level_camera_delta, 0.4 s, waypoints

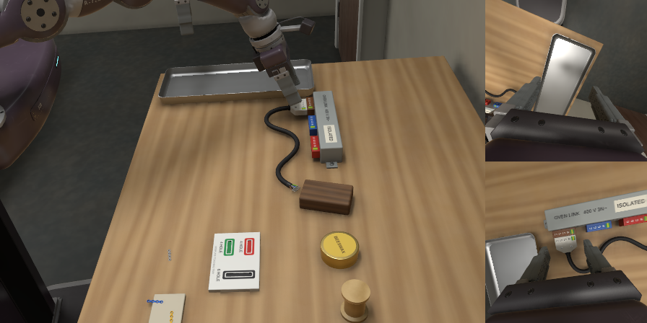R 58 586 980, 36 93 -2, -4 0 -100, 66. L -175 467 1132, 0 100 0, -12 0 99, 94. Camera 1453, -6 62 78, 100 9 0

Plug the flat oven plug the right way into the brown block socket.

R470444492501500513500 L500500500500500500500
